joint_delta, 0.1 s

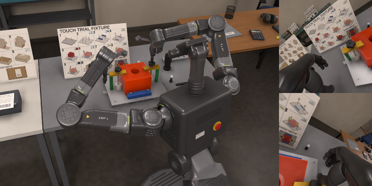R joints 135 25 -111 103 86 -91 109, 525 -116 170, 0 0 -100, 81 -59 0, 44, tips 19 23 124, 24 82 126, 6 82 125, -10 40 66, -21 39 60. L joints 113 63 -70 121 81 -94 56, 459 250 211, 0 0 -100, -100 2 0, 55, tips 15 -12 124, 24 -82 126, 6 -81 126, -10 -40 66, -21 -39 59. Torso joints 186. Base. Camera -542 699 1084, 61 -42 -67, -54 -84 4

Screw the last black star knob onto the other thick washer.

R504521511547488521471505t489494500i500501500r500500499l500500500 L499503500500500502497501t500500500i500500500r500500500l500500500 B500500500
